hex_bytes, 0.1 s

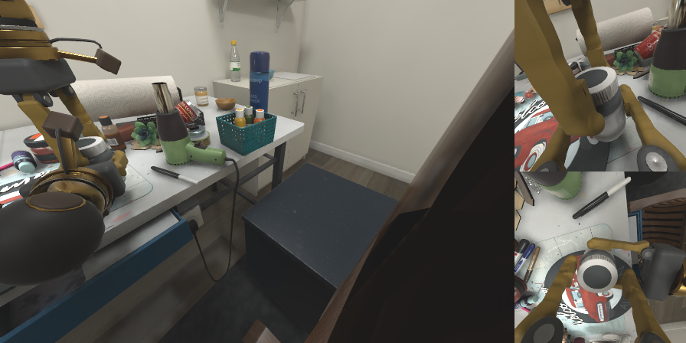R -285 137 254, 2 100 0, 36 -1 -93, 72. L -290 179 257, -54 21 82, 84 0 55, 59. Camera 254, 1 59 81, 100 -1 0

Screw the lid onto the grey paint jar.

8417F67308158197C24868008008008008008007C2
